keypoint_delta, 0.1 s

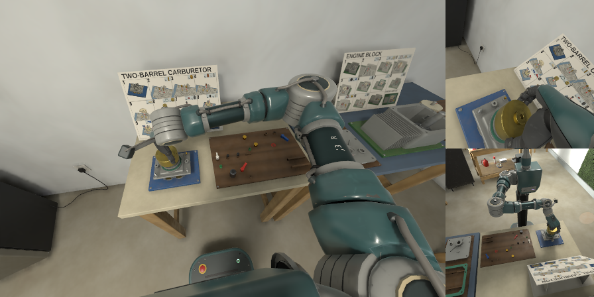R -201 430 312, -1 100 -1, -65 0 76, 67, tips 15 5 124, 23 88 125, 6 87 125, -10 43 56, -22 42 50. Base. Head -10 52. Camera 552, 0 79 61, 100 0 0

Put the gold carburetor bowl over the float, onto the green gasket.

R500500499490501514509500491t501524498i499488499m500488499r500500500l500500500 B500500500
